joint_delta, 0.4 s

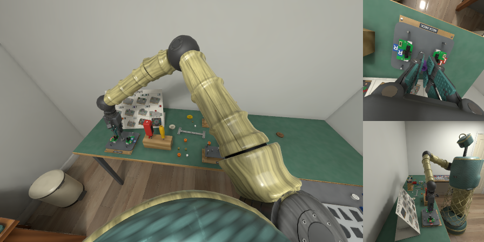R joints 112 5 49 86 -60 -52 95, 783 128 116, 4 7 -100, 52 85 8, 10. Torso joints 672. Base. Head -24 44. Camera 125 -34 725, 66 -30 -69, -41 -91 0

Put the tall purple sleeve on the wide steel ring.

R498487498485509477495490 B500500500
